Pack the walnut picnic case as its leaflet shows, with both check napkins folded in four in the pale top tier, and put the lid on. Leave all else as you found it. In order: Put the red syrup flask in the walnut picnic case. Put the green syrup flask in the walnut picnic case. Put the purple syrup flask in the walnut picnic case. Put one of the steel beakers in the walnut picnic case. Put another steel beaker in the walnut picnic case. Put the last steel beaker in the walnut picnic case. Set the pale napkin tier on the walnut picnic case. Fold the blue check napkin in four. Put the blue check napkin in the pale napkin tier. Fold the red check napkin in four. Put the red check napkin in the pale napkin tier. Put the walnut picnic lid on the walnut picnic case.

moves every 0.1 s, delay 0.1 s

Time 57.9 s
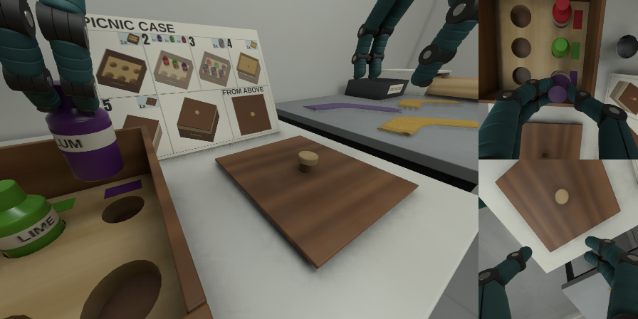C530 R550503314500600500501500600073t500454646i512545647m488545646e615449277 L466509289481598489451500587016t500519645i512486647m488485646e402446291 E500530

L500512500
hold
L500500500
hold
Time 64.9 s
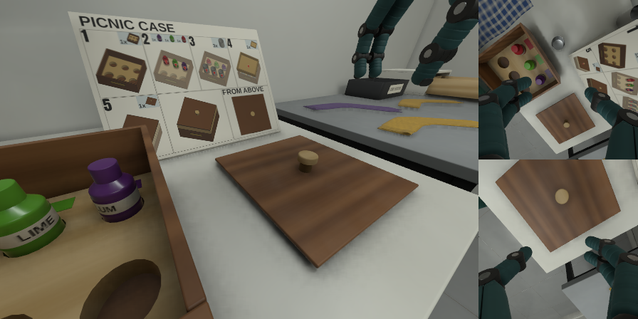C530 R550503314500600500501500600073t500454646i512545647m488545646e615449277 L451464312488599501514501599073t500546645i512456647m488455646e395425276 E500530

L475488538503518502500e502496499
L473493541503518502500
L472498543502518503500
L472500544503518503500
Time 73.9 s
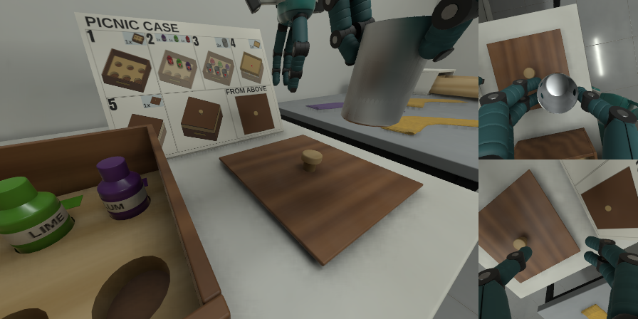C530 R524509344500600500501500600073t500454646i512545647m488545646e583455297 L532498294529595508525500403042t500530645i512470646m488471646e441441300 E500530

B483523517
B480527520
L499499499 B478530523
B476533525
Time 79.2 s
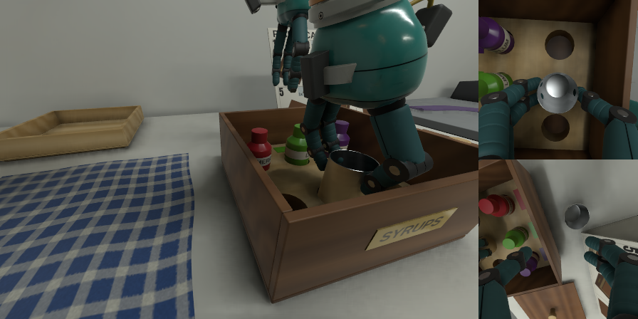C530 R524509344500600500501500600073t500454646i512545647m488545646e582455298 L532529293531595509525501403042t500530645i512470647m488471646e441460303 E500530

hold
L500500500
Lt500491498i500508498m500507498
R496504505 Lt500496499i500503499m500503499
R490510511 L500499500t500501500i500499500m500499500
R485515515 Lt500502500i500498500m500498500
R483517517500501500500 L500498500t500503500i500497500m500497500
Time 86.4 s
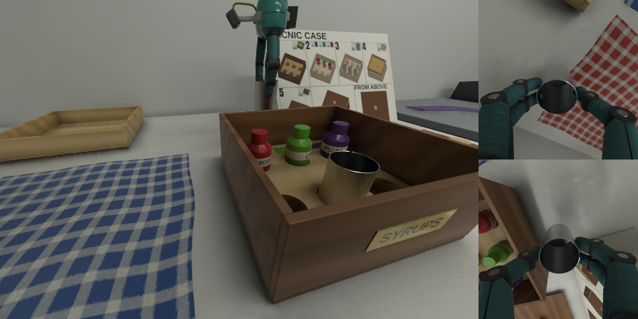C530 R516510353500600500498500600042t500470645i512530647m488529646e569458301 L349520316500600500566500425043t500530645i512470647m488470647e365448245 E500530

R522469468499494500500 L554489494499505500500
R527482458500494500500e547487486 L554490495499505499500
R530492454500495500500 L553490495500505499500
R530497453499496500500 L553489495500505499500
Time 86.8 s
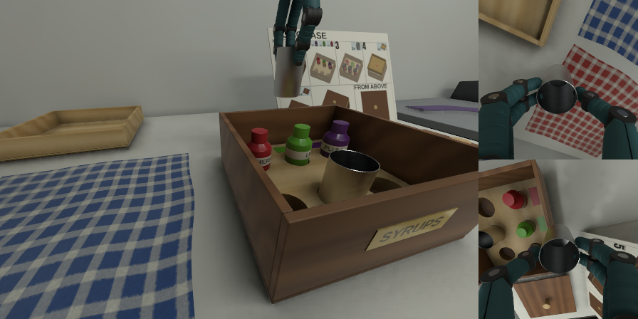C530 R526498338500600501489499599042t500470645i512530647m488529646e584450296 L372515313499600500560500420043t500530645i512470647m488470647e364445240 E500530

R530499453499496500500 L553489495500505499500
R530501453499496500500 L554490495500505499500
R530500453498495500500 L554490495500505499500e505496514
R530501453498495500500 L553490495499506499500
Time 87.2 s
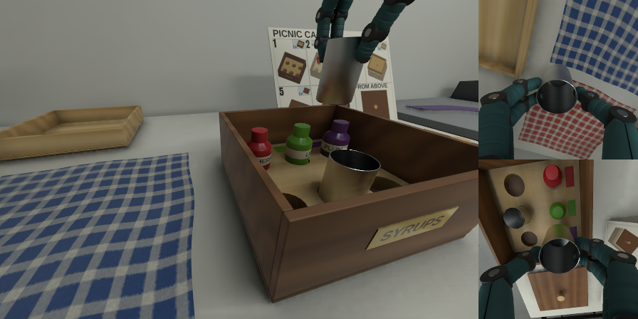C530 R539498318500600501483499598042t500470645i512530647m488529646e603449286 L395511310500600501554501416043t500530645i512470647m488470647e365444241 E500530

R528507455499495500500 L553489495499506499500
R526517459499496500500 L553491494499505499500
R517532474e520507480 L554490495500505499500
R507542489499499500500e510514493 L554490495500505500500
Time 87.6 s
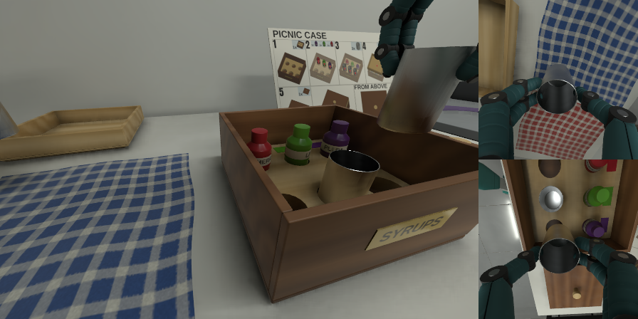C530 R550503299500600501476500597042t500470645i512530647m488529646e618449273 L418506308500600500547500412043t500530645i512470647m488470647e368444251 E500530

R501539497e503515501 L553490495500505500500
R500528499 L553490495500505499500
R500513500 L553489494500505499500
L553489494500505499500e529495537
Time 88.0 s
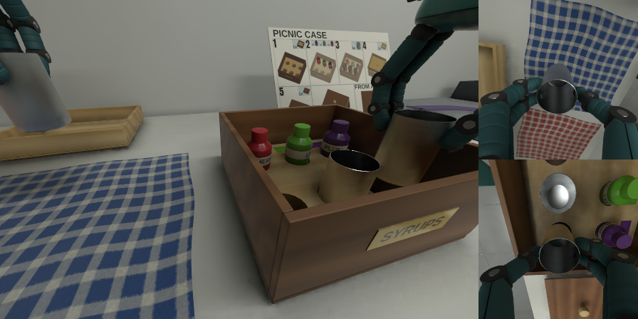C530 R551518298501600499476501597042t500470645i512530647m488529646e620454272 L442502305500600500540500408043t500530645i512470647m488470647e375443265 E500530

R500500500 L554490494500505499500e534492536
L554490495500505500500e538492535
L553490495499505500500e541493533
L553489494500505499500e543493529
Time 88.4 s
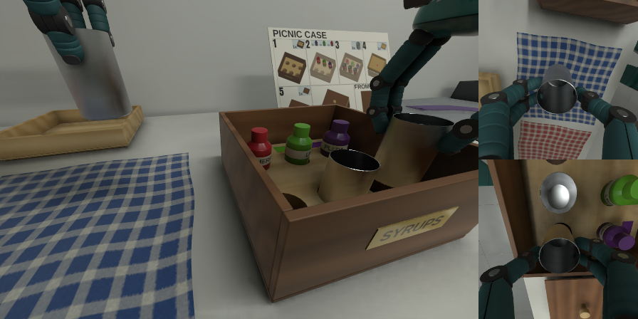C530 R551518298501600500476500597042t500470645i512530647m488529646e620455272 L465497302499600500533500406043t500530645i512470647m488470647e390441281 E500530

L551491494500505499500e544493525
L547490495500505499500
L537493496
L526495497500502499500
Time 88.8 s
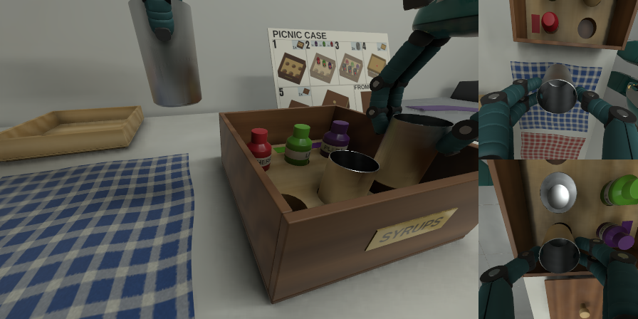C530 R551518298501600500476500597042t500470645i512530647m488529646e620454272 L486494299500600500526500403043t500530645i512470647m488470647e409437292 E500530

L513497499
hold
hold
hold
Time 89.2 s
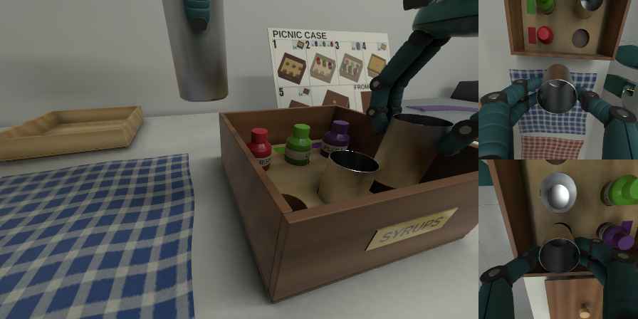C530 R551518298501600500476500597042t500470645i512530647m488529646e620454272 L491493299501600500525500403043t500530645i512470647m488470647e416437294 E500530

hold
hold
R501502501
R501504501500500501500
R502505501
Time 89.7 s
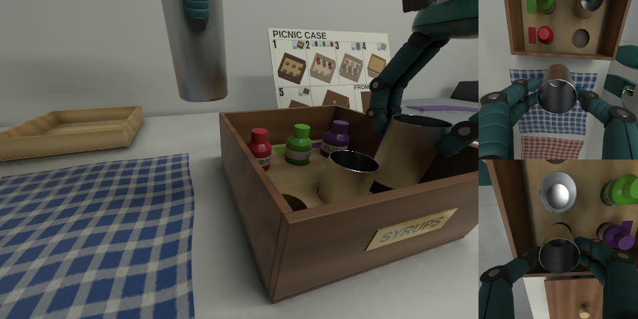C530 R551519298500600500476500597042t500470645i512530647m488529646e620455272 L491493299501600500525500403043t500530645i512470647m488470647e415437294 E500530

R502505502501500501500
R502505502501500501500
R501505501
R500506500
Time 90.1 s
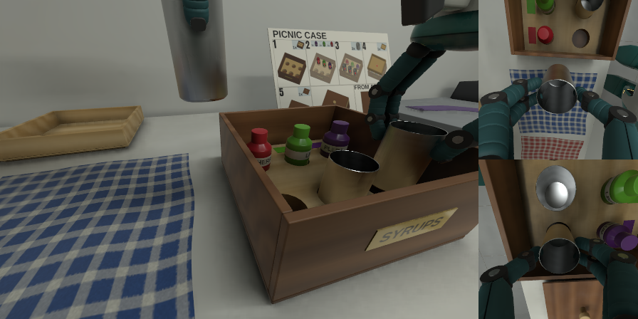C530 R552521299499600501476499597042t500470645i512530647m488529646e621456271 L491493299501600500525500403043t500530645i512470647m488470647e415437294 E500530

R499506500
R500505500
R500505500
R500506500
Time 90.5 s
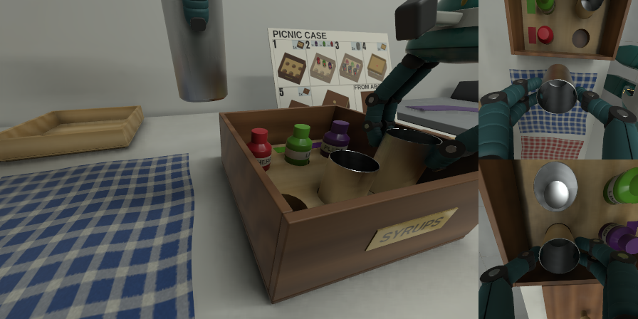C530 R552523299499600500476499597042t500470645i512530647m488529646e621457271 L491493299501600500525500403043t500530645i512470647m488470647e415437294 E500530

R500506500
R500505500
R500505500
R500505500
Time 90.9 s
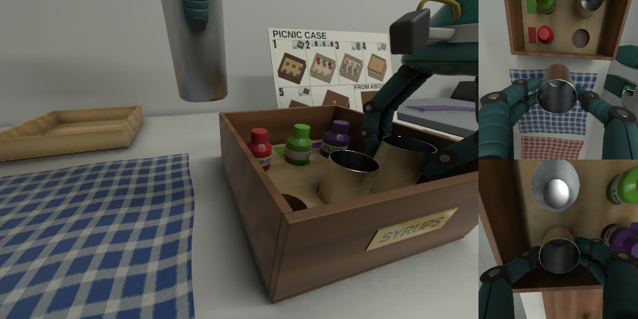C530 R552526299499600500476499597042t500470645i512530647m488529646e621458271 L491493299501600500525500403043t500530645i512470647m488470647e415437294 E500530

R500505499
R500506499
R500506500
R500506500
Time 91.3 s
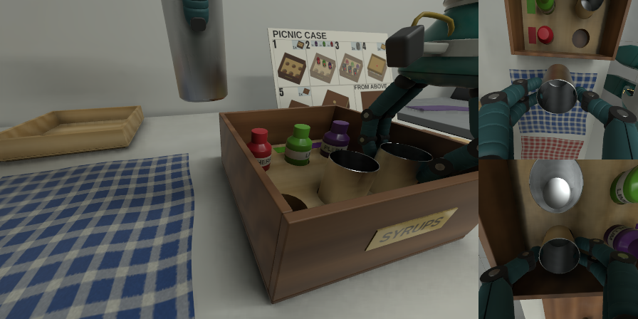C530 R552529299499600501476499597042t500470645i512530647m488529646e621459271 L491493299501600500525500403043t500530645i512470647m488470647e415437294 E500530

R500505500
R500499500
hold
hold
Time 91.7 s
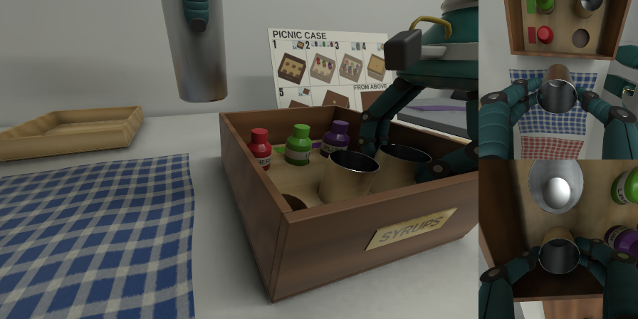C530 R552529299499600501476499597042t500470645i512530647m488529646e621460271 L491493299501600500525500403043t500530645i512470647m488470647e415437294 E500530

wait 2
R500500500
Rt500507499i500494499m500495500
Rt500501500i500499500m500499500
R500499500t500499500i500501500m500501500
R500498500t500498500i500503500m500503500
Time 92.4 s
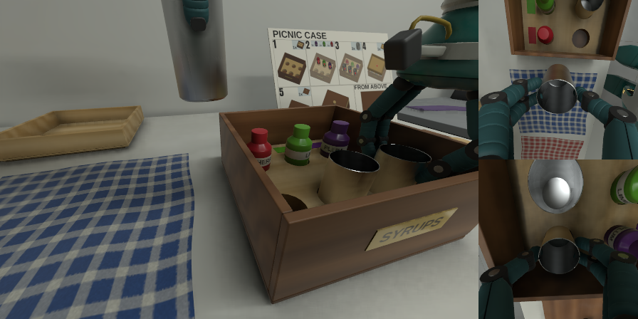C530 R552529299499600501476499597044t500469646i512531647m488530646e621460271 L491493299501600500525500403043t500530645i512470647m488470647e415437294 E500530

R500495500t500497500i500504500m500504500 L505500498
R500486500t500494500i500506500m500506500 L517500493
R500475502t500492500i500507500m500508500 L531501489
R500465506 L542505485
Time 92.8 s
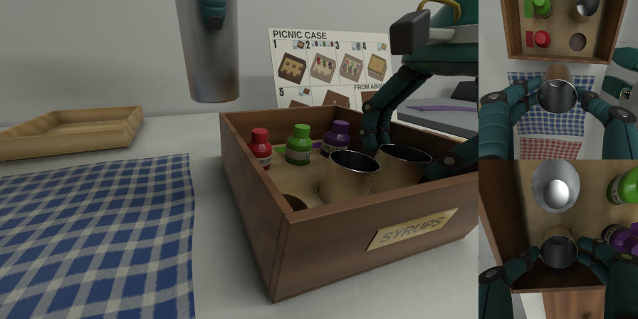C530 R552524299499600501476499597054t500464646i512536647m488535646e622459271 L495493297501600500525500403043t500530645i512470647m488470647e419437295 E500530

R500467514 L544513484500501500500
R499480526499500499500 L538526486e540509508
R498494532t500499500 L527538490e529515507
R497500527 L513545495500500500500e516522507
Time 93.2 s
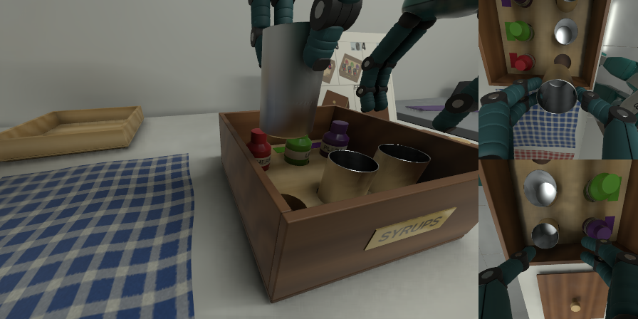C530 R551513307499600500476500597063t500460646i512540647m488539646e619454273 L512501291500600500524500403043t500530645i512470647m488470647e436438299 E500530

R498501517 L504543499e507522506
R499500508 L500533499
R500500502 L500521499
L500509500
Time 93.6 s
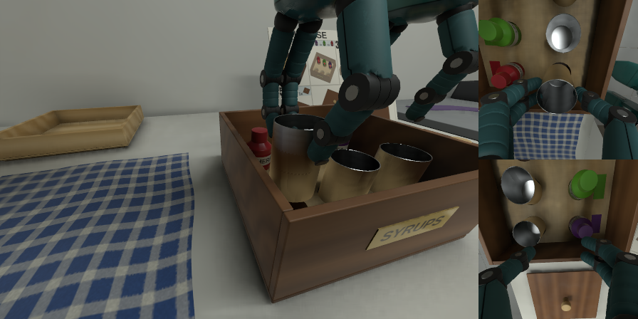C530 R551513313499600500476500597063t500459646i512540647m488539646e616455276 L514517290500600500524500403043t500530645i512470647m488470647e441447301 E500530

hold
hold
hold
L499500498501500500500
L498500496
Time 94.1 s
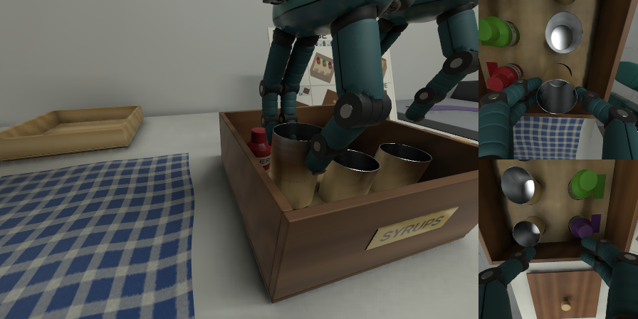C530 R551513313499600500476500597063t500459646i512540647m488539646e616455276 L514519290500600500524500403043t500530645i512470647m488470647e441448301 E500530

L497500495502500500500
L498501497
L499504499
L500506500
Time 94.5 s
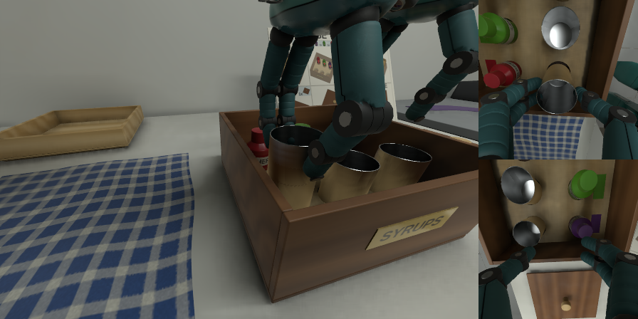C530 R551513313499600500476500597063t500459646i512540647m488539646e616455276 L514519288500600502524502403043t500530645i512470647m488470647e441448301 E500530

L500506500
L500505500
L500505500
L500505500
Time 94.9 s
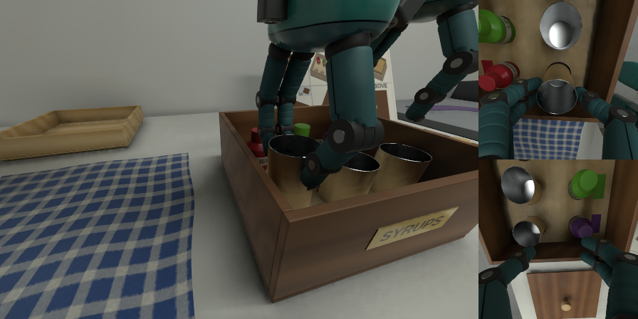C530 R551513313499600500476500597063t500459646i512540647m488539646e616455276 L513522288500600502524502403043t500530645i512470647m488470647e441449302 E500530

L500506500
L500506500
L500505500
L500505500
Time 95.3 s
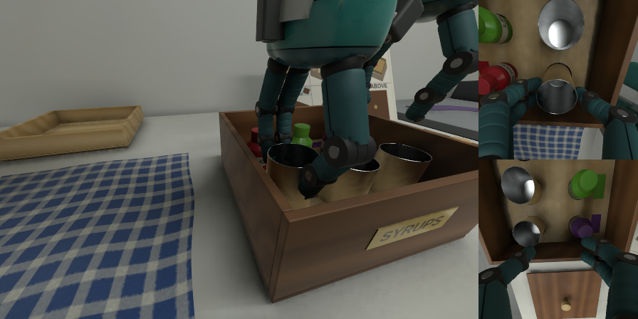C530 R551513313499600500476500597063t500459646i512540647m488539646e616455276 L513524288500600502524502403043t500530645i512470647m488470647e441451302 E500530

L500506500
L500506500
L500505500
L500505500
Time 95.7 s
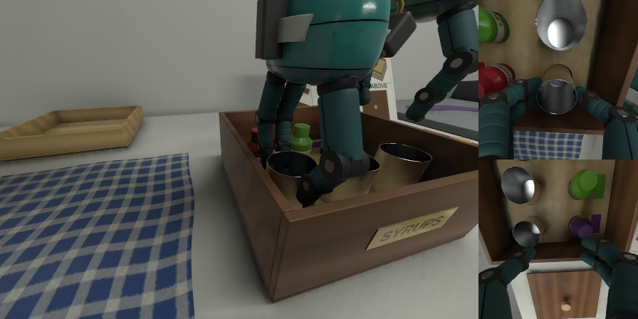C530 R551513313499600500476500597063t500459646i512540647m488539646e616455276 L513527288500600502524502403043t500530645i512470647m488470647e442452302 E500530

L500506500
L500506500
L500505500
L500500500
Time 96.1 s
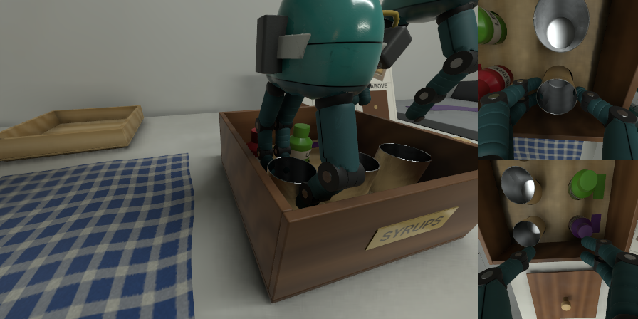C530 R551513313499600500476500597063t500459646i512540647m488539646e616455276 L514529288500600502524502403042t500530645i512470647m488470646e442454302 E500530

hold
hold
hold
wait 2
Rt500502500i500498500m500498500 L499499499t500490498i500508498
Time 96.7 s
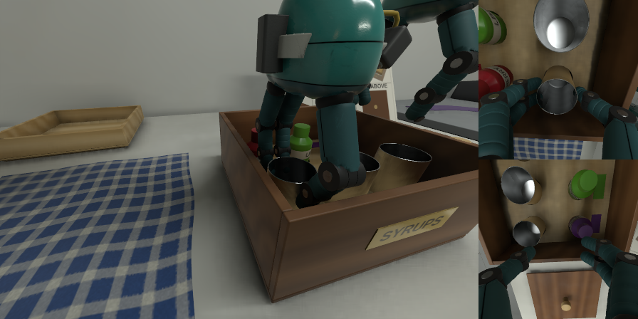C530 R551513313499600500476500597063t500459646i512540647m488539646e616455276 L514528288500600502524502403042t500530645i512470647m488470646e442454302 E500530

Rt500510500i500490500m500490500 Lt500495499i500504499m500504499
Rt500503500i500498500m500498500 L500499500t500501500i500499500m500499500
Rt500507499i500495499m500495500 L500496500t500502500i500498500m500498500
Rt500505500i500495500m500495500 L500485500t500503500i500497500m500497500
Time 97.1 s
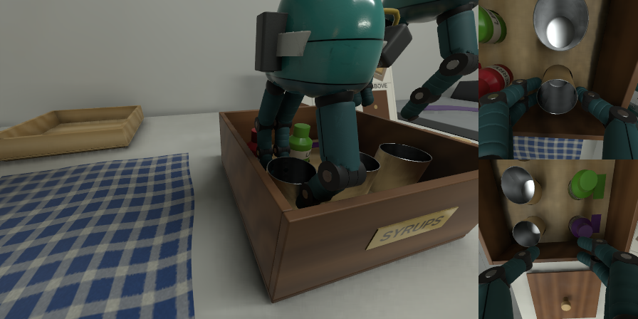C530 R551513313499600500476500597053t500465646i512535647m488535646e616455276 L513528288500600502524502403045t500532646i512469647m488469646e442453302 E500530

Rm500495500 L499472501t500503500i500496500m500496500
Rt500502500i500499500m500499500 L494465506500497500500t500508500i500492500m500492500
R499500501500499500500t500507498i500495499m500495499 L486465512500493500500
R494500505500495500500t500501500i500499500m500498500 L474478521499488500500m500495500
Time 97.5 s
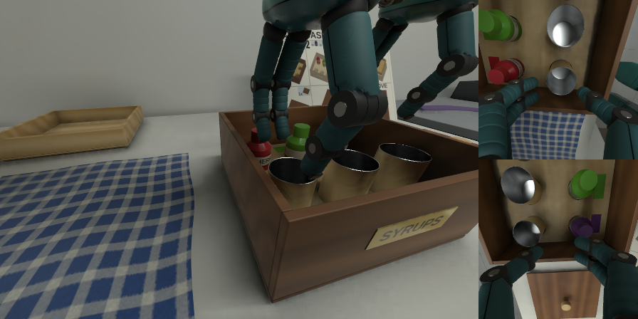C530 R551513313499600500475500597044t500470645i512530647m488531647e616455276 L512516290500600502527502404057t500537646i512463647m488464647e439448301 E500530

R488500509500490500500t500499500m500499500 L464492528499484500500
R482500512500486500500t500497501 L459500532500482500500t500501500
R480500514500483500500 L458501533500481500500t500501500e462497490
R478500516500482500500 L459500533500481500500e464498489
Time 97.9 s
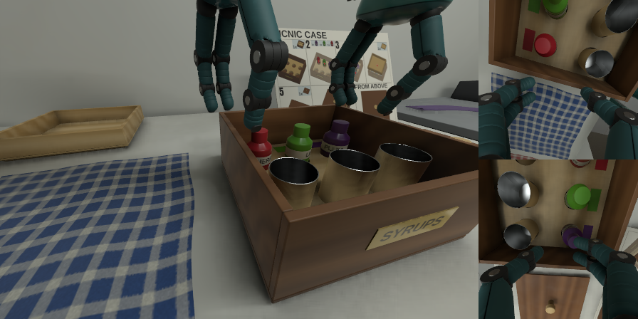C530 R545513317499600499460500592041t500470645i512529647m488529646e612456280 L497512302500600502549501413063t500540646i512460647m488461646e424445299 E500530

R476500518501482500500 L459500532500481500500e468501489
R474501519501482500500 L458501532499481501500
R473499521501482500500 L459499533500481500500
R471500521500482499500 L459500532500481500500
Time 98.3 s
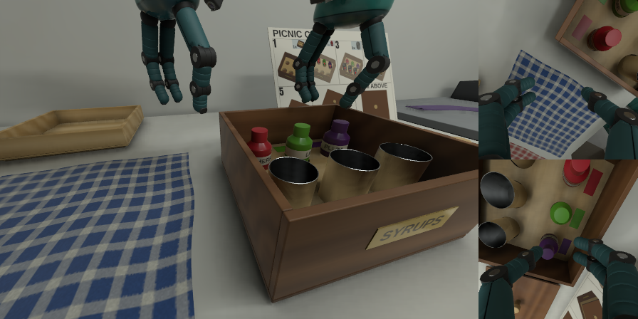C530 R535513325499600500436500577042t500470646i512529647m488529646e602458289 L479512317500600501572500431063t500541646i512460647m488460646e409445294 E500530

R470500522500482499500 L459501532500481501500
R470501522501482500500 L459500532500482501500
R471502522501482501500 L459500532500482500500
R473503520500482500500 L459502533501482500500e489501493
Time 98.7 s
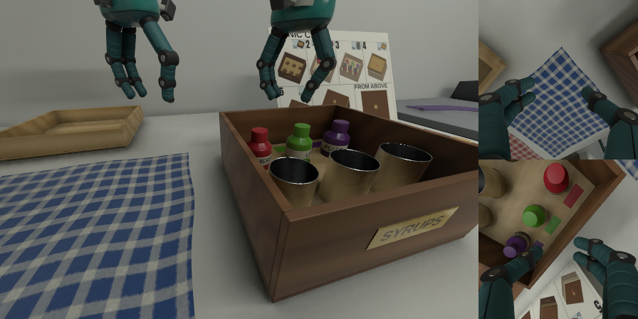C530 R522513335500600499418500557042t500470646i512529647m488529646e588460296 L461512331500600500589500454063t500541646i512460647m488460646e400447290 E500530

R474504519501482500500 L459503533501483500500
R475507518501482500500 L462507530500483500500
R477510517500482500500 L466513525500482501500
R479510516501482500500 L476517519501482501500
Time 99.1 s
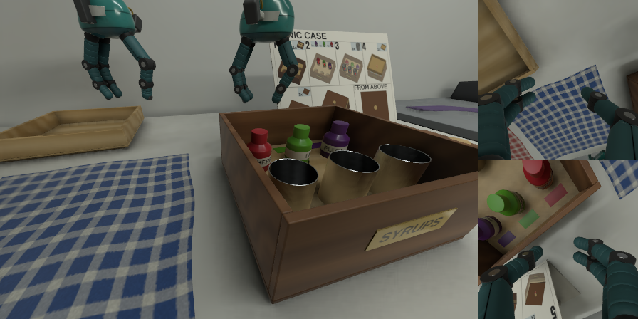C530 R511516343500600499406500533042t500470646i512529647m488529646e574462300 L445515344500600500598500479063t500541646i512460647m488460646e396449288 E500530

R481511514501482500500 L485520512500483500500
R482513513501482500500 L493520506500486500500
R484514512501484500500 L498517502501491500500
R487512509501487500500 L500510500501496500500
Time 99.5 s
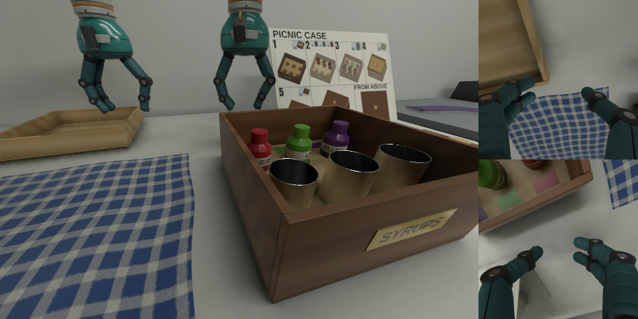C530 R502521349500600500400500507042t500470646i512529647m488529646e561464302 L439523349500600500600500502063t500541646i512460647m488460646e396453289 E500530

R491509506500491500500
R496505503
R499502501
hold
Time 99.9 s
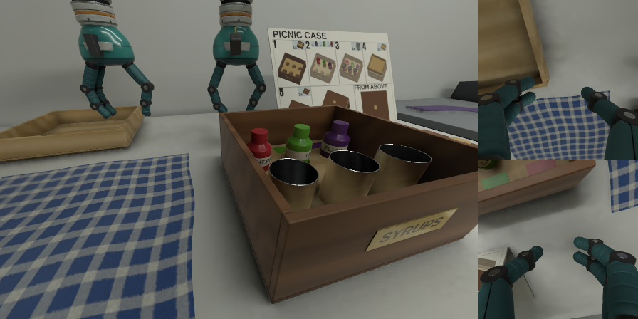C530 R499525352500600499400500496042t500470646i512529647m488529646e555466302 L439525349500600500600500504063t500541646i512460647m488460646e396454289 E500530

hold
B502502502
B506506506
B512513513
B518520520
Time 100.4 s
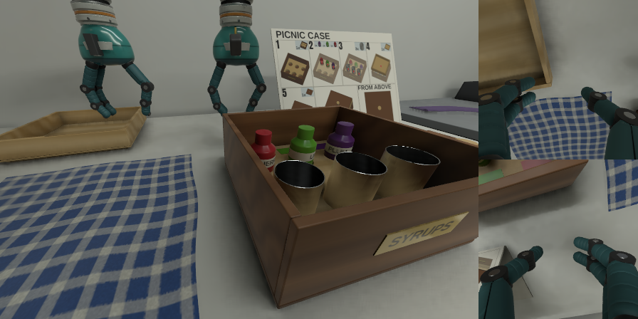C530 R499524352500600500400500496042t500470646i512529647m488529646e555467301 L439524349500600500600500504063t500541646i512460647m488460646e397454289 E500530

B524526526
B528530530
B530534533
B531535534
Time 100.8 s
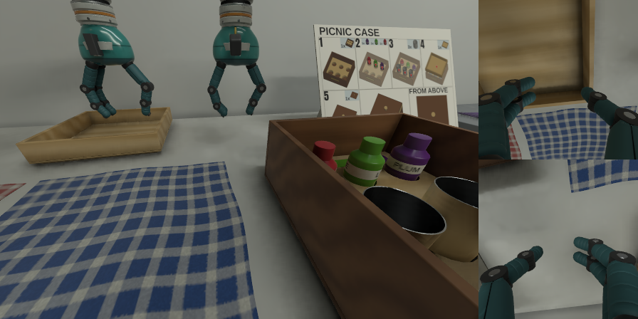C530 R499525352500600500400500496042t500470646i512529647m488529646e558466299 L439525349500600500600500504063t500541646i512460647m488460646e399454288 E500530

B531535534
B530533533
B527530530
B524526526
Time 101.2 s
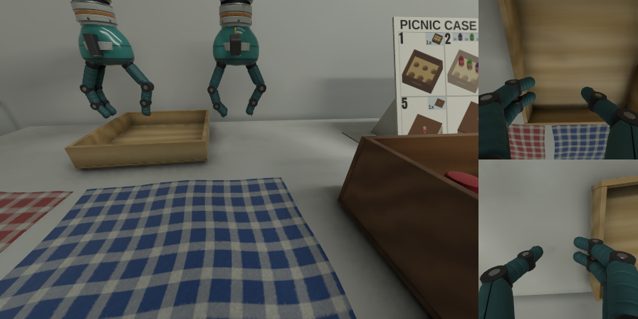C530 R499525352500600500400500496042t500470646i512529647m488529646e558466299 L439525349500600500600500504063t500541646i512460647m488460646e399454288 E500530

B519521520
B513514514
B506507507
hold
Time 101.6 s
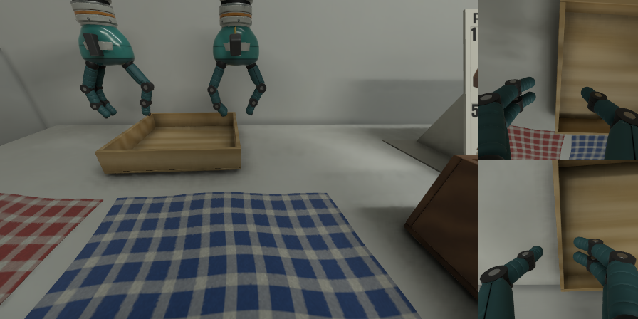C530 R499525352501600499400500496042t500470646i512529647m488529646e556466301 L439525349500600500600500504063t500541646i512460647m488460646e397454288 E500530

hold
hold
hold
hold
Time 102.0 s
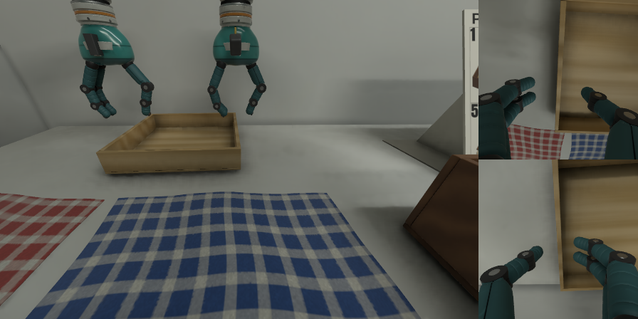C530 R499525352500600500400500496042t500470646i512529647m488529646e555466302 L439525349500600500600500504063t500541646i512460647m488460646e396454289 E500530

hold
hold
R499509499t500505500i500495500m500496500 L502509499t500495500i500505500m500505500
R499519498 L503519498
R499526498t500505500i500495500m500496500 L503526498t500495500i500505500m500505500
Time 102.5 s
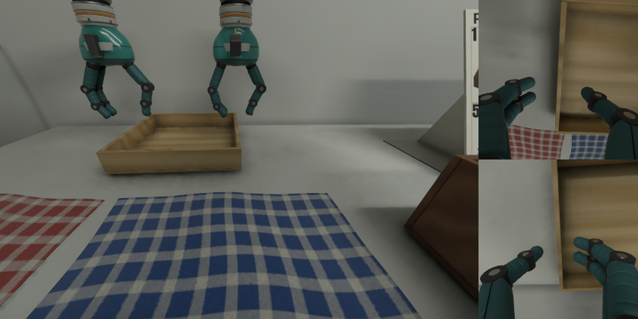C530 R499526352500600500400500496040t500471646i512528647m488528646e555467302 L439526349500600500600500504062t500540646i512461647m488461646e396455289 E500530

R500526500t500505500i500495500m500496500 L501526499t500495500i500505500m500505500
R500522500t500505500i500495500m500496500 L500523499t500495500i500505500m500505500
R500516500t500505500i500495500m500496500 L500517500t500495500i500505500m500505500
R500508500t500505500i500495500m500496500 L500509500t500495500i500505500m500505500
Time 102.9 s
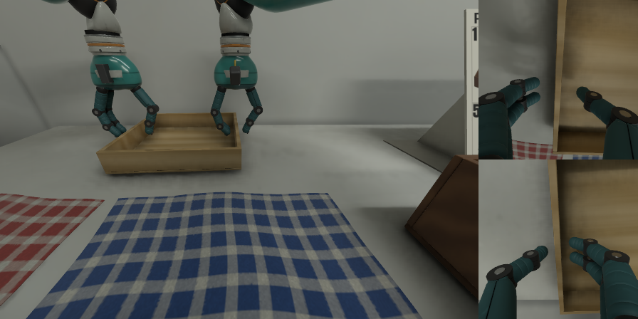C530 R499536351500600499400500496027t500478646i512522647m488523646e554473301 L440537348500600500600500504049t500533646i512467647m488468647e397460290 E500530

Rt500505500i500495500m500496500 Lt500495500i500505500m500505500
R500500500t500505500i500495500m500496500 Lt500495500i500506500m500505500
Rt500505500i500495500m500496500 Lt500495500i500506500m500505500
Rt500505500i500495500m500496500 Lt500495500i500506500m500505500
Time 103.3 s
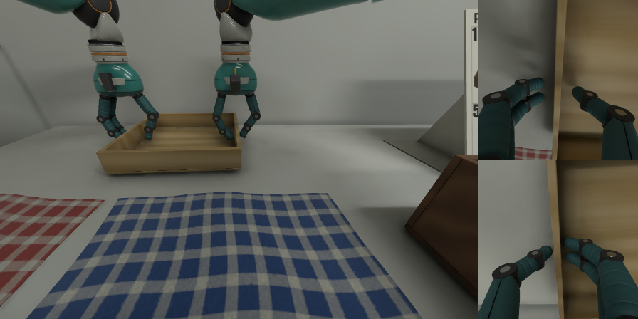C530 R499539351500600500400500496016t500484646i512516647m488518646e554474301 L440539348500600500600500504037t500527646i512473647m488473647e397461290 E500530

Rt500505500i500495500m500496500 Lt500495500i500506500m500505500
Rt500501500i500495500m500496500 Lt500495500i500506500m500505500
Ri500495500m500496501 Lt500495500i500506500m500505500
Ri500500499m500496500 Lt500495500i500506500m500505500
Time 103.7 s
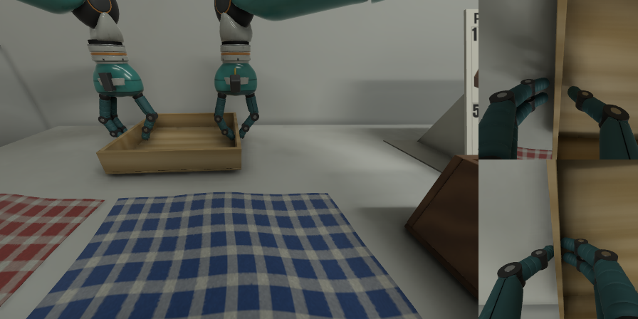C530 R499539351500600500400500496007t500488646i512511647m488514646e554474301 L440539348500600500600500504024t500521646i512480647m488479647e397461290 E500530

Ri500500499m500495500 Lt500495500i500506500m500505500
Rm500494500 Lt500495500i500506500m500505500
Rt500502499m500499500 Lt500495500i500506500m500505500
Rt500511495i500492497m500493496 Lt500495500i500506500m500505500
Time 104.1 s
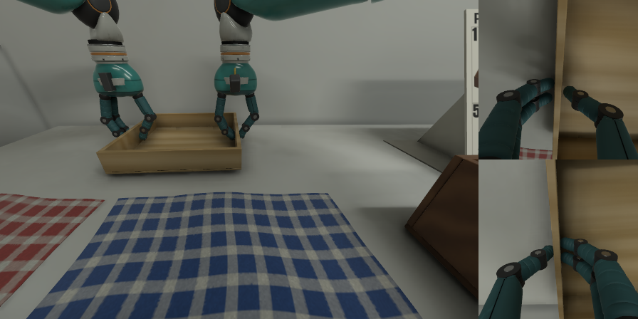C530 R499539351500600500400500496006t500487646i512511646m488510647e554474301 L440539348500600500600500504012t500515646i512487647m488485647e397461290 E500530

Rt500521489i500485493m500486492 Lt500495500i500501499m500505500
Rt500526485i500481490m500480489 Lt500499500m500505500
Rt500525486i500482491m500481490 Lt500495498i500507498m500503499
Lt500486493i500515494m500511495
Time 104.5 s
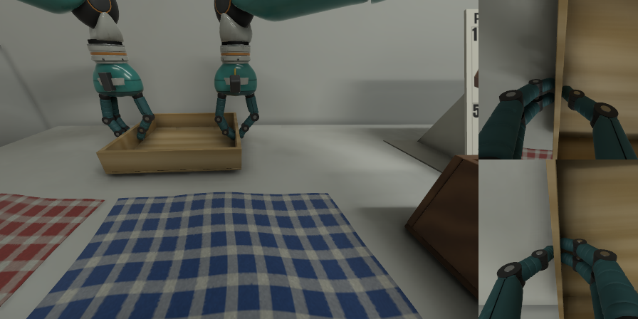C530 R499539351500600500400500496002t500490645i512509645m488509646e554474301 L440539348500600500600500504004t500511646i512490647m488489647e397461290 E500530

Rt500524487 Lt500477488i500521491m500518491
Lt500475485i500523489m500520490
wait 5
L501499500
hold
hold
R501485499 L502485499
R504471497 L505471497
